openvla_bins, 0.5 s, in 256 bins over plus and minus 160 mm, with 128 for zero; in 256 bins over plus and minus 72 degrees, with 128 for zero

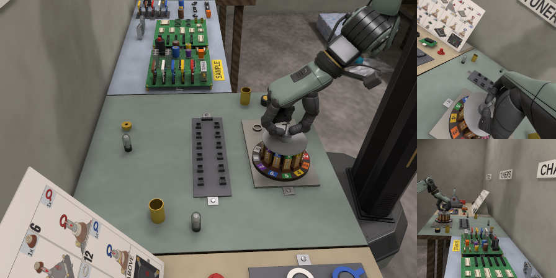R 173 -11 743, -2 80 61, -100 2 -5, 1, tips 22 41 129, 25 69 131, 8 52 81, -13 49 73. Camera 572, 1 -75 -66

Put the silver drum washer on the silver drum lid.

128 129 128 128 128 128 22 127 123 128 127 135 128 128 128 130 128 128 129
